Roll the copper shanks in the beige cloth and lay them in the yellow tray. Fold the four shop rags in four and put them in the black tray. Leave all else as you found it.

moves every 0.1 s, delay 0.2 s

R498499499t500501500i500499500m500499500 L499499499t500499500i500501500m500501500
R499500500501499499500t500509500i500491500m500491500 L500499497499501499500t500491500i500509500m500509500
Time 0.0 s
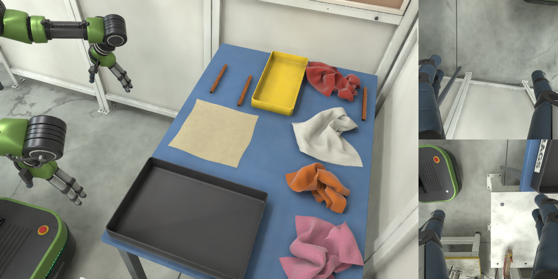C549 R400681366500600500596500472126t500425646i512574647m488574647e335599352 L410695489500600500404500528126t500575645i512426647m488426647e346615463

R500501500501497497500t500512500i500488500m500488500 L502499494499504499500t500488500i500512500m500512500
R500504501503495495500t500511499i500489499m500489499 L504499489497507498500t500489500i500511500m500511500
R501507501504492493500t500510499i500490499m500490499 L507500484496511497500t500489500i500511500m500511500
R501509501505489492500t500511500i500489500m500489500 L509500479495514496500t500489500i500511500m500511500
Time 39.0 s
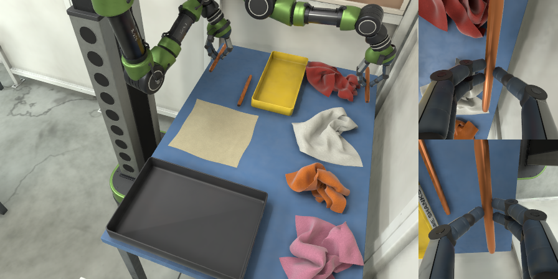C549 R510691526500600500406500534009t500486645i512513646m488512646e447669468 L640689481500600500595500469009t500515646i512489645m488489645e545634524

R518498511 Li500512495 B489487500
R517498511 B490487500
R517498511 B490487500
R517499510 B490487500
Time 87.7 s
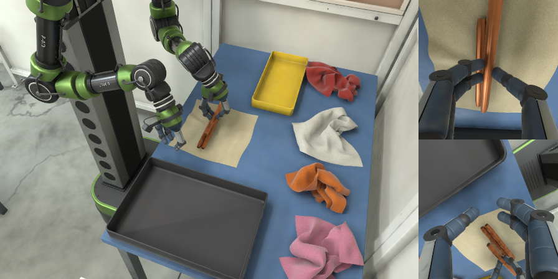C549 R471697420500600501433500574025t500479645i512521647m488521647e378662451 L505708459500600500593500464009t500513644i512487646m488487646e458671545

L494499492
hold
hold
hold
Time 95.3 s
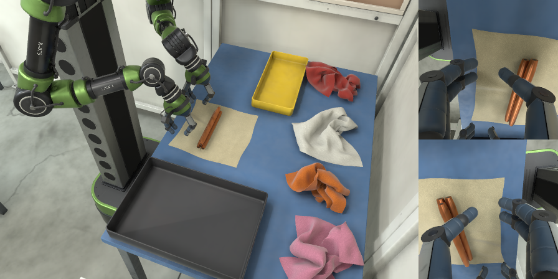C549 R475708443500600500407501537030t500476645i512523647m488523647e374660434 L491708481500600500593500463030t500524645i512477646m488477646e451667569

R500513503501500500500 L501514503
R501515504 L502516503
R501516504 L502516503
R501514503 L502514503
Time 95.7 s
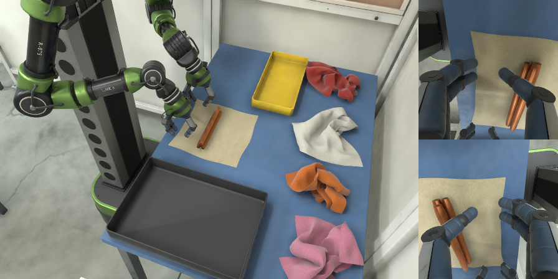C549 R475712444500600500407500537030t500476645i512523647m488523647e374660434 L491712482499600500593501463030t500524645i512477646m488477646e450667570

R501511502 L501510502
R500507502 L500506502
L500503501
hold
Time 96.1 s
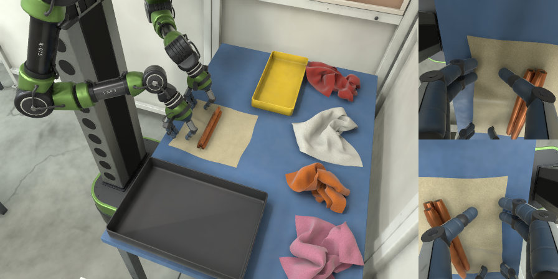C549 R476716445500600500407500537030t500476645i512523647m488523647e375660434 L492716483499600500593501463030t500524645i512477646m488477646e450667571

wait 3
R500501500 L500501500
R500503500 L500503500
R500504500 L500504500
R500504500 L499504500
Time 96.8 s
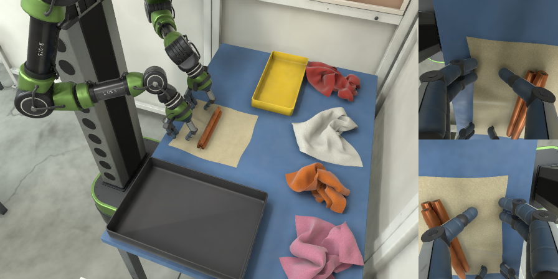C549 R476717445500600500407500537030t500476645i512523647m488523647e375660433 L492717483500600500593500463030t500524645i512477646m488477646e449666571

R499504500500500501500
R499503500 Lt500501501
Li500499501m500499501
hold
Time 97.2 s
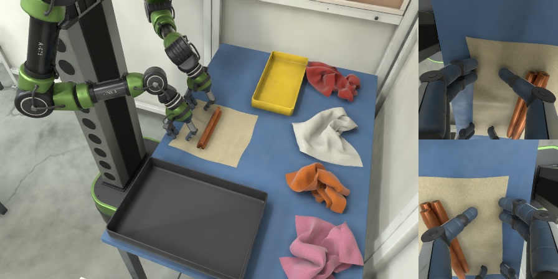C549 R476717445500600500407500537030t500476645i512523646m488523646e375660434 L492717483500600500593500463029t500524645i512477646m488477646e449666571

Ri500501501
R499502500
Rm500501501
hold
Lt500502501
Rt500504500i500497500m500496500 Lt500497500i500503500m500503500
R501502499i500495500m500495500 L501503500t500495500i500505500m500505500
R502502499t500504500m500495500 L503503500
R503502498t500504500i500496500m500495500 L504502499t500495500i500504500m500504500
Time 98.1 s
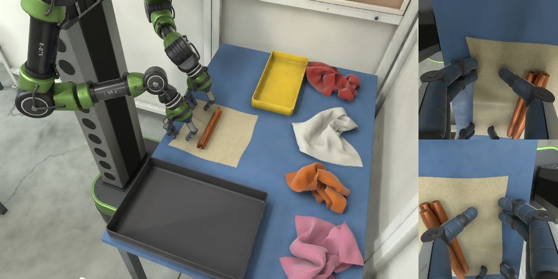C549 R476717445500600500407499537029t500476645i512522646m488522647e375661434 L492717483500600500593500463029t500524646i512478646m488478646e449666571

R504502498t500504500i500496500m500495500 L504502499t500495500i500504500m500504500
R504503498t500504500i500496500m500496500 L504503499t500496500i500504500m500504500
R504503498t500504500i500496500m500496500 L504503499t500496500i500504500m500504500
R504502498t500504500i500496500m500496500 L503502499t500496500i500504500m500504500
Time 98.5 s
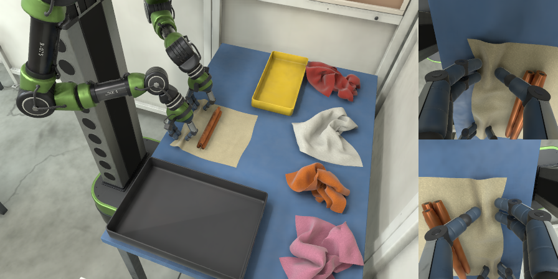C549 R477717445500600501407500537018t500481645i512517646m488516646e376661434 L493717482500600500593500463017t500517645i512483646m488483646e449667570

R504502498t500503501i500496501m500496501 L503502499t500496501i500504501m500504501
R504502498t500503501i500496501m500496501 L504503499t500496501i500504501m500504501
R503503499t500504501i500496501m500496501 L504503499t500496500i500504500m500504500
R502503499t500504500i500495500m500495500 Lt500495500i500505500m500505500
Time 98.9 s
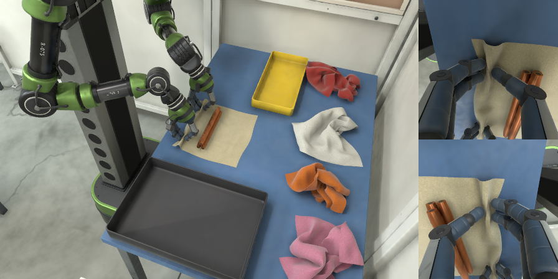C549 R478717444500600501407500537008t500487645i512512646m488511646e377662435 L494717482500600500593500463007t500512645i512488646m488488646e449667569

Rt500505500i500495500m500495500 Lt500495500i500505500m500505500
R500503499500500500500t500505500i500495500m500495500 Li500504500m500505500
Rt500505500i500495500m500495500 Li500505500m500505500
R499503500t500501500i500497500m500498500 L500503501t500500499i500506500m500506500
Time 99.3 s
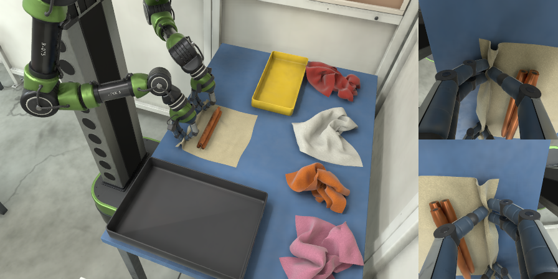C549 R479717444500600500407500537000t500491645i512506646m488505647e378662436 L495717481500600500593500463000t500507645i512493647m488493647e449667569

Rt500510496i500493497m500492497 L500503501t500500499m500501499
Rt500518490i500486493m500486493 Lt500490495i500507496m500507496
Rt500524486i500482490m500481490 Lt500481491i500512493m500513493
Lt500475487i500517491m500518491
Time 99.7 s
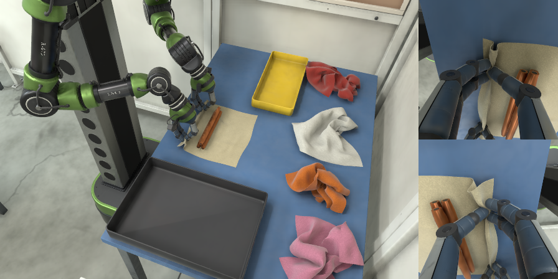C549 R479717444500600500407500537000t500492646i512504647m488504647e378662436 L495717481500600500593500463000t500509646i512496648m488496647e449667569

R499502500 Li500517491
hold
hold
hold
hold
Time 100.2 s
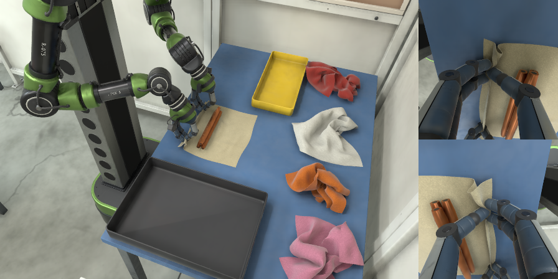C549 R479717444500600500407500537000t500493645i512503647m488503647e378662436 L495717481500600500593500463000t500506645i512496647m488495647e449667568

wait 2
R500500500 L500501501
R500499499 L501499501
R502495499 L503497500
R503492498 L505495499
R504490498 L506493498
R504490498 L506493498
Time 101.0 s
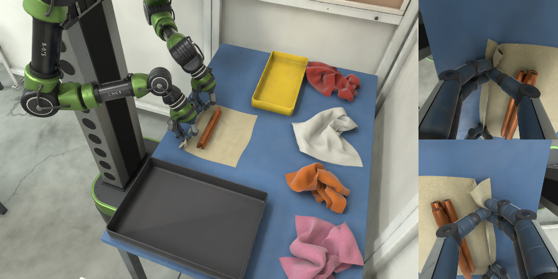C549 R479717443500600501407500537000t500493645i512503647m488503647e378662436 L495717481499600500593500463000t500506645i512496647m488495647e449667568

R505490498 L506492498m500518491
R506490498 L505493498
R507491497 L506493498
R507492497 L506493498
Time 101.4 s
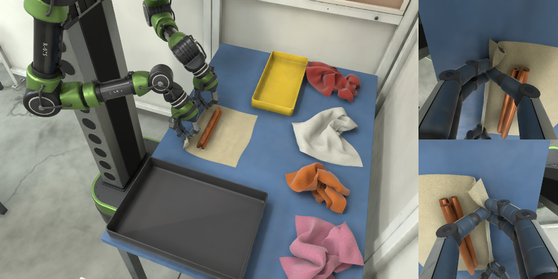C549 R481714443500600501407500537000t500493645i512503647m488503647e380663437 L497715480499600500593500463000t500506645i512496647m488495647e449668566

R507492497 L506493498
R508492497 L506493498
R509493497 L507494497
R509494496 L507494497
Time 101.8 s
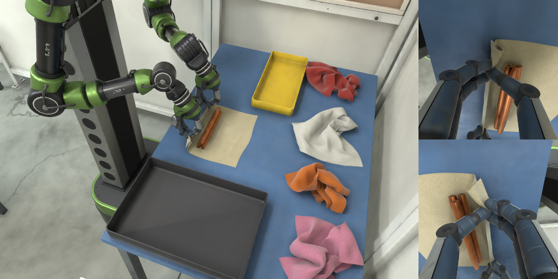C549 R483711442500600501407500537000t500493645i512503647m488503647e382664438 L499712480499600500593501463000t500506645i512496647m488495647e449668565

R509495496 L507495497
R509496496 L507495497
R510497496 L507496497
R510498496 L508496497
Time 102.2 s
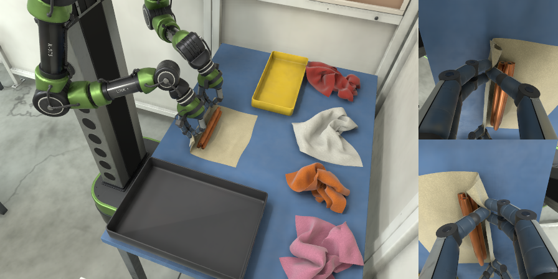C549 R486709441500600500407500537000t500493645i512503647m488503647e385665440 L502711479499600500593500463000t500506645i512496647m488495647e450669562

R510498496 L508497497
R510499496 L509498497
R510500496 L509499497
R510500496 L508499497
